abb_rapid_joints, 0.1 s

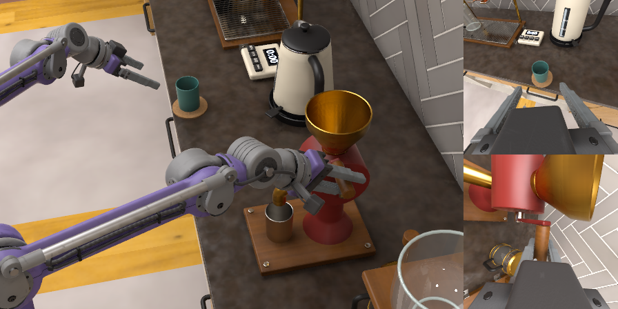R joints 23 0 88 -14 30 -62, 538 -446 274, 67 -45 -59, 42 -42 81, 24. L joints 8 26 94 33 47 -48, 699 181 157, 64 -30 -71, -43 -90 0, 80. Torso joints 290. Camera -265 -761 1204, 57 41 -71, 55 -83 -4
T_ROB_R: MoveAbsJ [23.0,-0.1,88.2,-14.1,30.5,-62.3], vmax, fine, tool0;
T_ROB_R: g_MoveTo 23.7;
T_ROB_L: MoveAbsJ [7.6,26.2,93.7,32.7,46.9,-47.5], vmax, fine, tool0;
T_ROB_L: g_MoveTo 80.0;
Set_torso [290.2];

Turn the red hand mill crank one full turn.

T_ROB_R: MoveAbsJ [21.0,-4.2,91.8,-16.8,31.4,-59.1], vmax, fine, tool0;
T_ROB_R: g_MoveTo 20.6;
T_ROB_L: MoveAbsJ [7.6,26.3,93.5,32.6,46.9,-47.4], vmax, fine, tool0;
